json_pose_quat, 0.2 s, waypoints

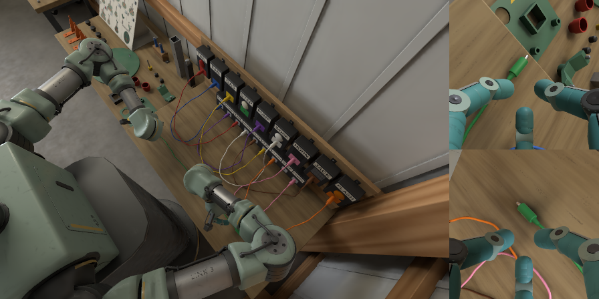R 388 -242 76, 7 -58 -81, -8 80 -59, 23, tips 0 -20 147, 17 10 146, -17 9 146. L 387 296 70, 15 62 -77, 16 75 64, 24, tips 0 20 147, 17 -10 147, -17 -10 146. Base. Camera 298 -285 894, 28 30 -91, 76 -65 2
{"right": {"position": [0.388, -0.242, 0.076], "rotation": [0.022, -0.050, 0.950, -0.309], "gripper": 0.023, "thumb": [0.000, -0.020, 0.147], "index": [0.017, 0.010, 0.146], "middle": [-0.017, 0.009, 0.146]}, "left": {"position": [0.387, 0.296, 0.070], "rotation": [0.043, 0.102, 0.934, 0.339], "gripper": 0.024, "thumb": [0.000, 0.020, 0.147], "index": [0.017, -0.010, 0.147], "middle": [-0.017, -0.010, 0.146]}, "base": [0.000, 0.000, 0.000]}

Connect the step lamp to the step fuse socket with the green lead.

{"right": {"position": [0.387, -0.255, 0.049], "rotation": [0.001, -0.002, 0.941, -0.339], "middle": [-0.017, 0.010, 0.146]}, "left": {"position": [0.388, 0.305, 0.049], "rotation": [0.022, 0.059, 0.938, 0.341], "index": [0.017, -0.010, 0.146], "middle": [-0.018, -0.010, 0.146]}}
